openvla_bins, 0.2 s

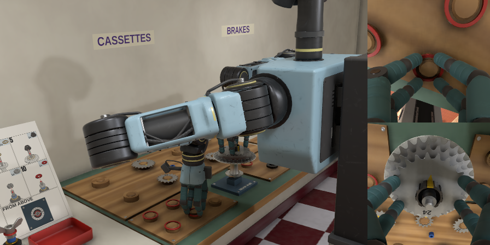R 162 75 1209, 3 96 27, -60 24 -77, 70, tips 19 -43 131, 19 44 131, -19 43 132, -19 -43 131. L 31 235 1042, 4 96 27, 28 -27 92, 13, tips 20 14 131, 19 -16 131, -19 -16 131, -19 14 131. Base. Camera 530, -4 -96 -27

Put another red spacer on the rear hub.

127 130 129 128 128 128 126 128 123 128 128 134 128 128 134 128 128 122 128 128 128 128 128 128 128 0 128 128 128 128 128 128 128 128 128 128 128 128 128 128 128
